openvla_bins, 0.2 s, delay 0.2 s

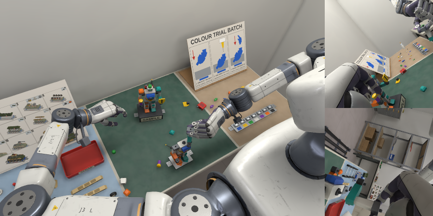R 108 86 854, -91 14 39, -15 77 -62, 5, tips 15 32 124, 16 59 126, 7 45 63, -11 43 56, -22 42 51. L -170 45 878, 36 31 88, -73 68 6, 20, tips 15 -22 125, 15 -72 125, 6 -43 74, -10 -40 66, -21 -39 60. Base. Camera 960, 5 -61 -79

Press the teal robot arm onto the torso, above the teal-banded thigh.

137 129 138 129 103 109 0 128 128 128 128 128 128 128 128 128 128 128 128 128 128 128 128 128 128 128 128 128 53 128 128 128 128 128 128 128 128 128 128 128 128 128 128 128 128 128 128
